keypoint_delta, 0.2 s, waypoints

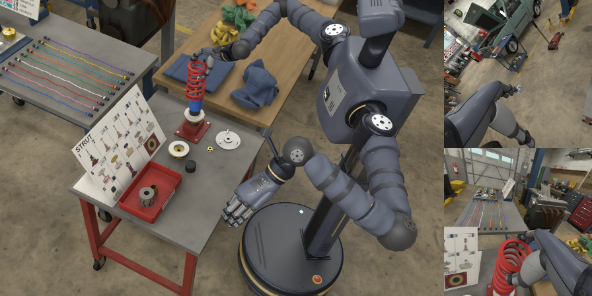R 39 1154 1403, -42 90 -14, -54 -13 83, 65, tips 16 9 125, 23 95 125, 6 83 125, -10 43 56, -22 42 51. L 171 961 626, 0 100 0, 87 0 50, 96, tips 15 12 123, 21 -106 124, 4 -106 125, -13 -107 122, -28 -104 102. Base. Camera 1512, 9 76 65, 99 -11 0

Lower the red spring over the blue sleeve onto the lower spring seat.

R502497500491498512507502487t503528496i499482500m500493500r500500500l501499501 L501500499500500500500500500 B500500500
